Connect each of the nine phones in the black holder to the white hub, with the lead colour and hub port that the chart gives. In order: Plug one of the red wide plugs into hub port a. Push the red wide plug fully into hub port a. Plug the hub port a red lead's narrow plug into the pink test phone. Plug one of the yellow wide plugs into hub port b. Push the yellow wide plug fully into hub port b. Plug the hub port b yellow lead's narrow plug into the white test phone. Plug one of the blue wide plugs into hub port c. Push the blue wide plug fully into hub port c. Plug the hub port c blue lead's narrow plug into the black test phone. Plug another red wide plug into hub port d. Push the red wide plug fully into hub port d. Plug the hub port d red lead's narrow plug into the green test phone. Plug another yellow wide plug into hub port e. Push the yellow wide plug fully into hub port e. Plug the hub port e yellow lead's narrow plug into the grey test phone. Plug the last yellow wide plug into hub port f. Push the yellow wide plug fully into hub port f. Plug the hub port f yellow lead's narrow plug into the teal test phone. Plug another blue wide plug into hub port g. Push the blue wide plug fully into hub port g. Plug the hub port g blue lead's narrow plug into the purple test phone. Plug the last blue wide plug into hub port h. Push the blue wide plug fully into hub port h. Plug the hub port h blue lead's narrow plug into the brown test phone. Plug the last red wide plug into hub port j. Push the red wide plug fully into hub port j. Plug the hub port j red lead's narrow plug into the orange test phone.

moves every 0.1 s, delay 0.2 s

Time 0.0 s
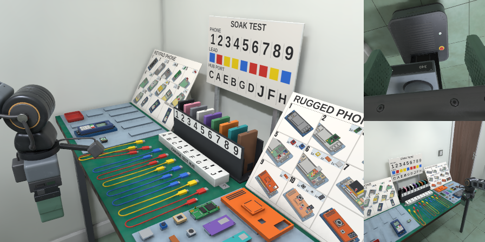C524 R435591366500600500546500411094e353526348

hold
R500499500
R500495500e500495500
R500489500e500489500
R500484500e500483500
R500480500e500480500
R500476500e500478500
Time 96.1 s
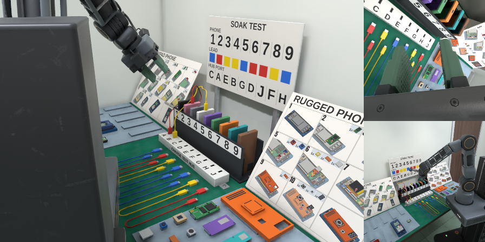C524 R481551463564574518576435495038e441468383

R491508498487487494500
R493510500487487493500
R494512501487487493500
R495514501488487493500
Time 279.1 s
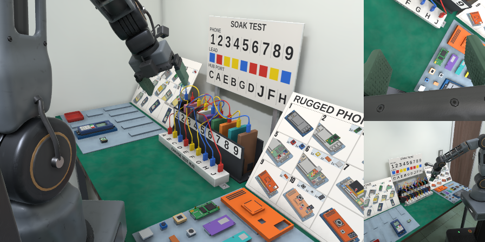C524 R488553434544584531588466468094e449468348

R485524514512511502500
R486524514511510503500
R489522512509508503500
R492518511508507502500
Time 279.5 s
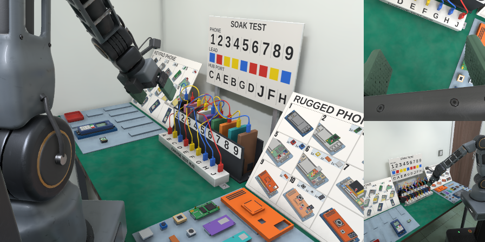C524 R480564440547579538581477447094e449471357

R496510506
hold
R500500500500500501500
hold
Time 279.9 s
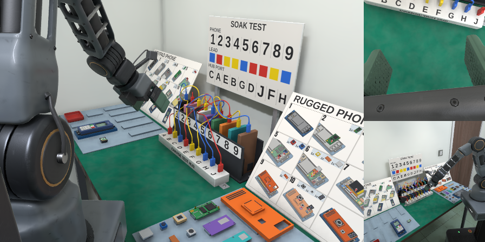C524 R478569443549577541578482440094e448472362

hold
hold
hold
hold
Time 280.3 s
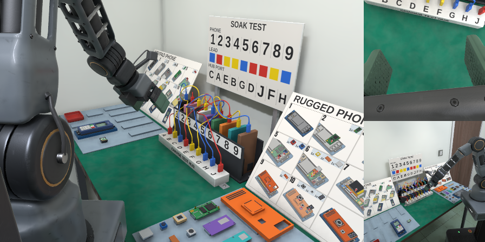C524 R478569443548578540578483440094e449472362

hold
hold
hold
hold
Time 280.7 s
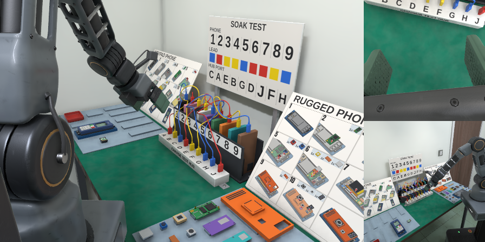C524 R478569443548578540578483440094e449472362

hold
hold
hold
hold
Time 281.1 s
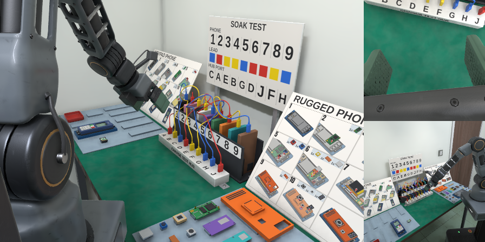C524 R478569443548578540578483440094e449472362

done
